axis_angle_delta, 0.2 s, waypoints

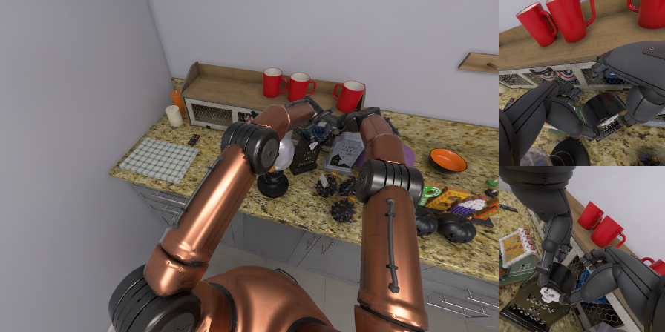R 731 -69 1133, 4 35 -93, 82 52 24, 70, tips 13 -2 105, 18 80 105, 3 81 105, -11 81 102. L 706 -31 1125, 10 -43 -90, -77 -60 20, 70, tips 13 2 104, 18 -80 106, 3 -80 105, -11 -81 102. Camera 54 22 1669, 61 18 -77, 28 -96 0

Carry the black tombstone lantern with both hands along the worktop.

right position: -0.2 0.3 -2.1; gripper: 6.7; thumb: 0.0 0.3 0.1; index: 0.0 -0.3 0.1; middle: 0.0 -0.1 0.0; ring: 0.0 -0.3 0.0
left position: 0.2 -0.3 -2.1; rotation: 0.82 0.18 -0.55 0.1; gripper: 6.6; thumb: 0.0 -0.4 0.1; index: 0.0 0.1 0.0; middle: 0.0 0.0 0.0; ring: 0.0 0.3 0.0
